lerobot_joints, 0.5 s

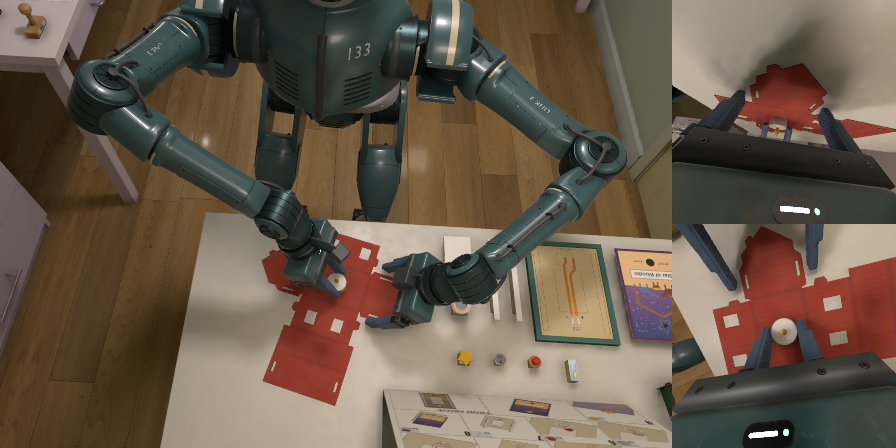R joints 113 14 -120 101 -68 36 -5, 437 67 25, 9 46 -89, 98 -19 0, 35. L joints 84 55 -90 99 118 -68 -64, 450 154 16, -11 -58 -80, 98 -19 0, 102. Torso joints 249. Base. Camera 820 92 944, -48 -4 -88, -12 99 3
{"right_j1.pos": 113.3, "right_j2.pos": 14.0, "right_j3.pos": -120.0, "right_j4.pos": 100.6, "right_j5.pos": -67.7, "right_j6.pos": 36.2, "right_j7.pos": -4.8, "right_grip.pos": 32, "left_j1.pos": 84.1, "left_j2.pos": 54.5, "left_j3.pos": -89.6, "left_j4.pos": 98.6, "left_j5.pos": 118.4, "left_j6.pos": -67.6, "left_j7.pos": -64.2, "left_grip.pos": 93, "t1.pos": 248.7, "forward.pos": 0.0, "left.pos": 0.0, "turn_left.pos": 0.0}

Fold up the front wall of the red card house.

{"right_j1.pos": 113.0, "right_j2.pos": 14.0, "right_j3.pos": -119.9, "right_j4.pos": 100.3, "right_j5.pos": -67.5, "right_j6.pos": 36.6, "right_j7.pos": -5.1, "right_grip.pos": 30, "left_j1.pos": 83.8, "left_j2.pos": 54.4, "left_j3.pos": -89.8, "left_j4.pos": 98.7, "left_j5.pos": 117.6, "left_j6.pos": -67.0, "left_j7.pos": -64.3, "left_grip.pos": 80, "t1.pos": 247.7, "forward.pos": -0.1, "left.pos": -0.1, "turn_left.pos": 0.0}
